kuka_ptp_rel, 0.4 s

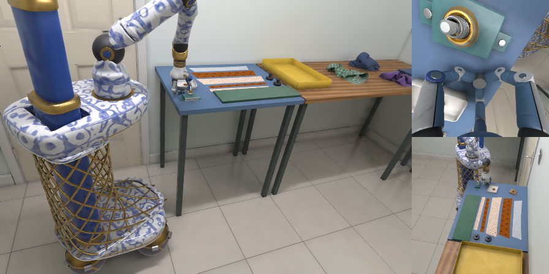R joints 42 49 48 123 -64 39 -85, 440 -9 800, 0 -1 -100, -74 68 -1, 19, tips 0 -18 132, 14 8 132, -15 8 132. Torso joints 529. Base. Camera -520 -862 1404, 69 47 -56, 61 -79 10

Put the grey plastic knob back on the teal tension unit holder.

PTP_REL {A1 0.28, A2 -0.31, A3 0.41, A4 0.05, A5 0.45, A6 0.26, A7 -0.34}
GRIP(3.8)
